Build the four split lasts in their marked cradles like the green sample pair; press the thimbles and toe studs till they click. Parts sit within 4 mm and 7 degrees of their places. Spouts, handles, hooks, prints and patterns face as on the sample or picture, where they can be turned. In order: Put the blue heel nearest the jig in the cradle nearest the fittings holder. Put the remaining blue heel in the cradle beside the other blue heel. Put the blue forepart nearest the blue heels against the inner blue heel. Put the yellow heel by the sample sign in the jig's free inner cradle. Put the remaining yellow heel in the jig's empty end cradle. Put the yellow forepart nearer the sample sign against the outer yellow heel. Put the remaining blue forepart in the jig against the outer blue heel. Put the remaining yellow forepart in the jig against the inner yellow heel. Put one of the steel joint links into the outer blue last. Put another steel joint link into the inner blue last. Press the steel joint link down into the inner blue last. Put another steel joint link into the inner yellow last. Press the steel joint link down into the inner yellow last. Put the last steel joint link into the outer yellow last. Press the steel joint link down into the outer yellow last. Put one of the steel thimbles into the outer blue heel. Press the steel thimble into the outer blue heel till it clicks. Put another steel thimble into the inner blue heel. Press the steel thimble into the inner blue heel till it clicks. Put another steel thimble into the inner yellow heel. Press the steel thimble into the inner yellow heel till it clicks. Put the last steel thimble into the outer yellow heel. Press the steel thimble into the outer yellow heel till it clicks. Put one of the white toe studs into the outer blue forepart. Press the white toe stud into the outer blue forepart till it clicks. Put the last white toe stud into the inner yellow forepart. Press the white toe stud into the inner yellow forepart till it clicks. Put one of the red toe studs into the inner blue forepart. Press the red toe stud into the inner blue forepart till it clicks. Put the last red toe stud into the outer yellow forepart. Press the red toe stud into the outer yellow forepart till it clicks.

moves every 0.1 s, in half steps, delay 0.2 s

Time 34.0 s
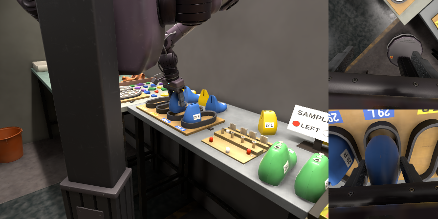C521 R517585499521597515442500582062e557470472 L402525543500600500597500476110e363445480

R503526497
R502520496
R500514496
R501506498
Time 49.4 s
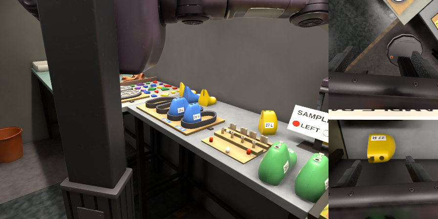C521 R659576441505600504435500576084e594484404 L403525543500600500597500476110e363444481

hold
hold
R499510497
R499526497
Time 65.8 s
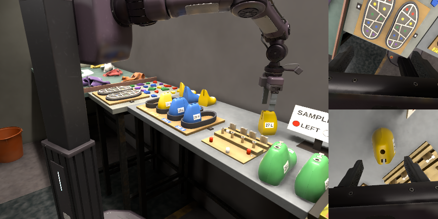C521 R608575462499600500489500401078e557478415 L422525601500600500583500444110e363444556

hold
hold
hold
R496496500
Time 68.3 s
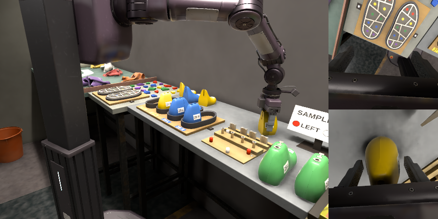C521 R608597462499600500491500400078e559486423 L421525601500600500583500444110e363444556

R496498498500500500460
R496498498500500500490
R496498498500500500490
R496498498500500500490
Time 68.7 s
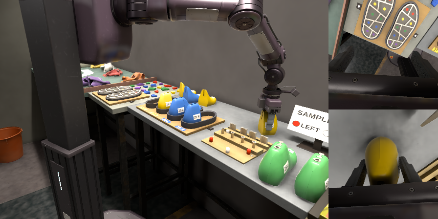C521 R608597462499600500491500400060e559486423 L421525601500600500583500444110e363444556

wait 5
R496486500500496500500
R490472504500492500500
R471456518501476498500
R449446533501456498500
R432446543500442500500
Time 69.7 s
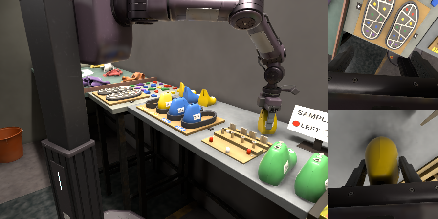C521 R607595462499600500494500400060e558485422 L422525601500600500583500444110e363444556

R422450550500432500500
R419454553500428500500
R419456553500428500500
R420456551500428500500e502480516
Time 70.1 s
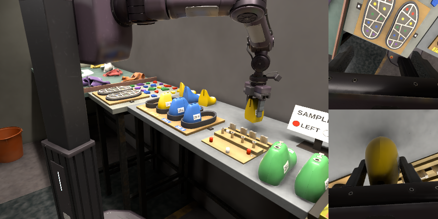C521 R594585471500600500535500406060e557481416 L421525601500600500583500444110e363444556

R420454551502428501500
R419456553502428501500
R417462552500426500500
R415470553500424500500 L496500498
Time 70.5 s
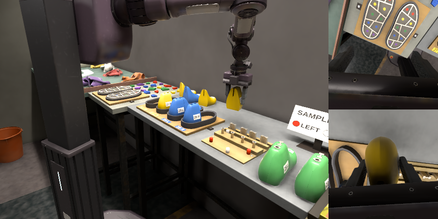C521 R577575483500600500579500439060e557477417 L422525602500600500583500444110e363444556

R414476555500424500500
R413482557500424500500e505474565
R413486557500422500500
R414488555500422500500
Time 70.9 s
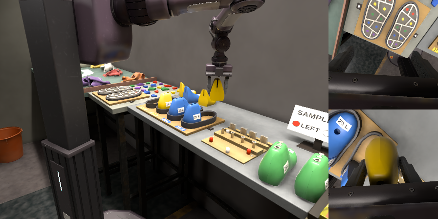C521 R559569495501600500600499492060e559474425 L421525602500600500583500444110e363444556

R412488554502422501500
R414488555502422501500
R414488555500422500500
R414488555500422500500e473478595
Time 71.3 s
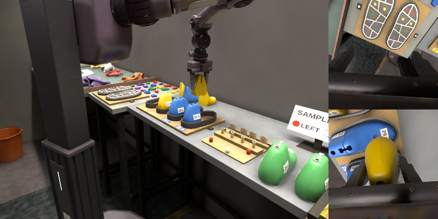C521 R540567507501600500587499550060e558469441 L421525602500600500583500444110e363444556

R413488557500422500500
R414488555500422500500
R414488555500422500500
R415486553502422501500
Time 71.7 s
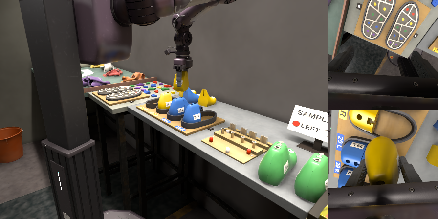C521 R521565520501600500543499590060e553465461 L421525602500600500583500444110e363444556

R415488553502422501500
R419494553500424500500
R423504548500428500500
R441532538500444500500
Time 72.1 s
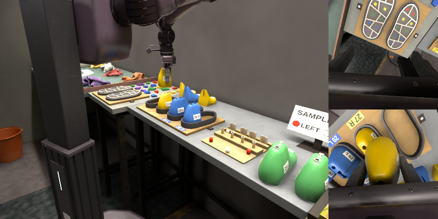C521 R502563533501600501485499599060e543462478 L421525602500600500583500444110e363444556

R459560526500460500500
R480574511502478501500
R496574500502492501500
R502556496
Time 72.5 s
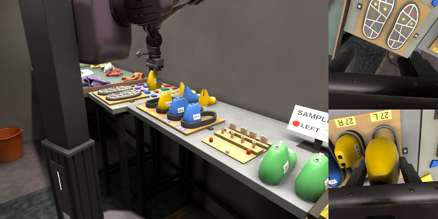C521 R488571542501600500444501583060e531465492 L421525602500600500583500444110e363444556

R502534496
R500512496
R500502496
hold
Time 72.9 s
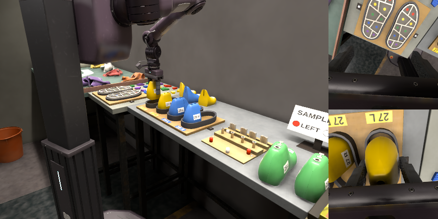C521 R488584543500600501441500581060e528473495 L421525602500600500583500444110e363444556

hold
hold
hold
R502496494
R503496493
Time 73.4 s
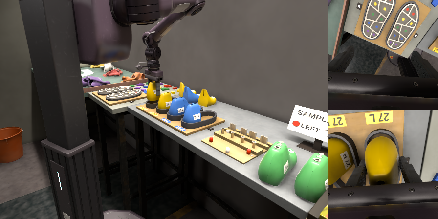C521 R488584542501600501441500581060e528473495 L421525602500600500583500444110e363444556

hold
R502496496
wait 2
R501506498
R501514498
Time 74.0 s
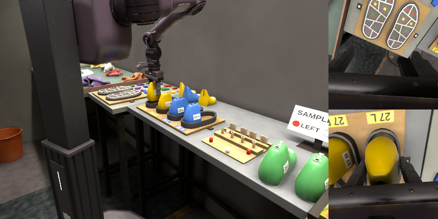C521 R488584542501600501441500581060e529473495 L421525602500600500583500444110e363444556

R501522498
R501524498
R499526497
R501522498
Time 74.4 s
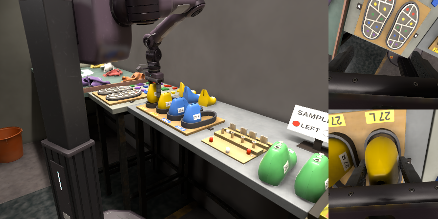C521 R488588542501600501441500581060e528475496 L421525602500600500583500444110e363444556

R500518496
R500510496
hold
R501498498
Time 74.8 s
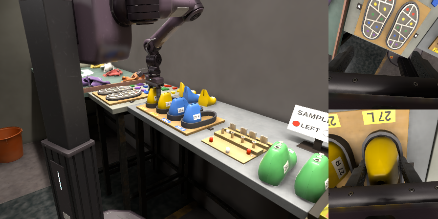C521 R488593542500600500441500581060e527479497 L421525602500600500583500444110e363444556

hold
hold
hold
hold
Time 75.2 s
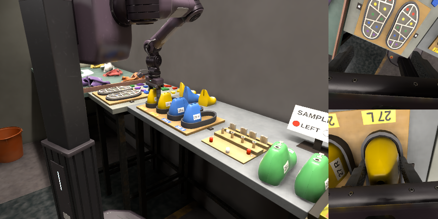C521 R488594542500600501441500581060e527479497 L421525602500600500583500444110e363444556

R500498496
hold
hold
R500500496500500500515
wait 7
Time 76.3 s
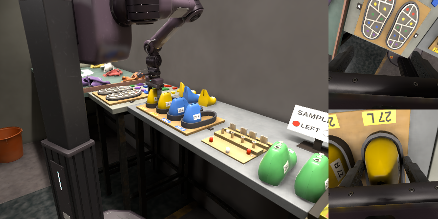C521 R488594542500600500441500581075e527479497 L421525602500600500583500444110e363444556

R501486498500508500500
R501472498500518500500
R501450498502534501500
R507432499502552501500
R524428499499568502500
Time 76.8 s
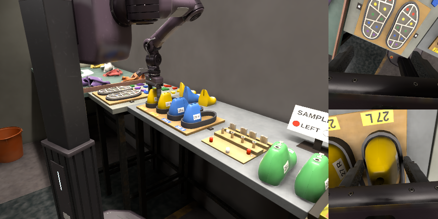C521 R488591542500600500446500584075e528478496 L421525602500600500583500444110e363444556

R541436500499580502500e529478473
R561456504500586500500
R576476506500588500506
R582488506500588500500
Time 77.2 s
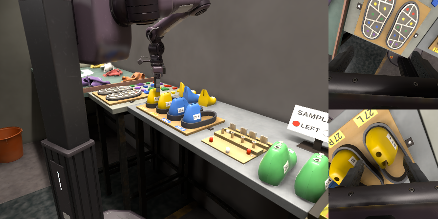C521 R493577543500600501493499600075e534473491 L421525602500600500583500444110e363444556

R586492508500588500500
R586492508500586500500
R585492505500586500500
R584492507500588500500
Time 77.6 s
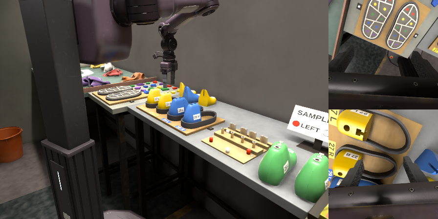C521 R510573545500600501556499583075e541474484 L421525602500600500583500444110e363444556

R586496508500588500500e505498493
R586500508500586500500e504498495
R586502508501586498500e503512499
R585508505501586498500
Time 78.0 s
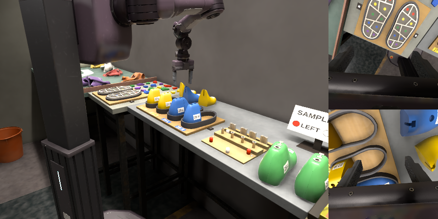C521 R529572547500600500595500530081e545476480 L421525602500600500583500444110e363444556

R582510506500584500500
R576508506500578500500
R568508505501570498500
R549504503501550498500
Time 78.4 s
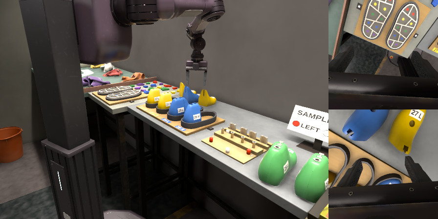C521 R548574550500600500594500466081e545480479 L421525602500600500583500444110e363444556

R529502499501530498500
R510500498500514500500
hold
R500498496
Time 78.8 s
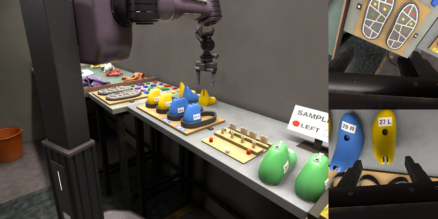C521 R559575551500600500573500432081e543483482 L421525602500600500583500444110e362444556

hold
hold
hold
hold
R498498495
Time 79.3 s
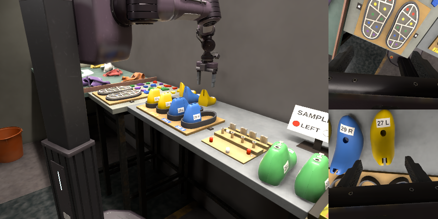C521 R560575551500600499572500431081e543484482 L421525602500600500583500444110e362444556

hold
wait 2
R500510496
R499526497
R497552497503498499500
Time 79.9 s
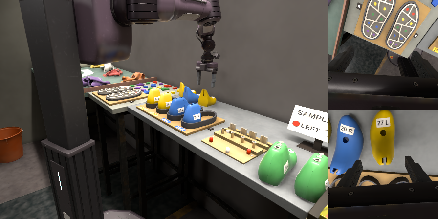C521 R559575551500600500572500431081e543484482 L421525602500600500583500444110e362444556

R500572496
R500572494
R499560497
R499544497
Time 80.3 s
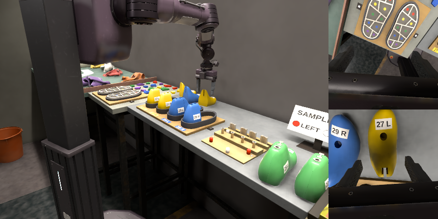C521 R559588551500600500573500431081e542490483 L421525602500600500583500444110e362444556

R498528495
R498512495
hold
hold
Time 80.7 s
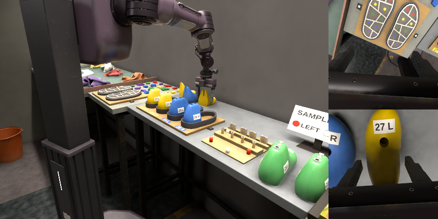C521 R559597551500600500573500431081e538496486 L421525602500600500583500444110e362444556

R500498496500500500460
R500498496500500500460
R498498495500500500460
hold
hold
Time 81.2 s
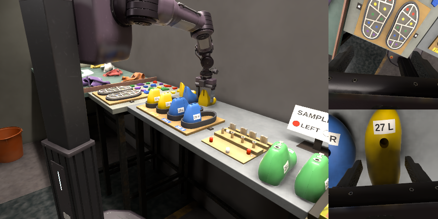C521 R559597551501600500573500431081e538496486 L421525602500600500583500444110e362444556

R498498495500500500460
R498498495500500500490
R498498495500500500490
R498498495500500500490
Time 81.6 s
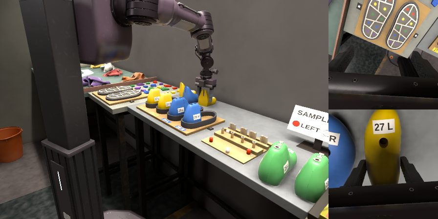C521 R559597551501600500573500431064e538496486 L421525602500600500583500444110e362444556

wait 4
R498486495
R495472496
R486448496502502501500
R474428494
R462414493500504500500
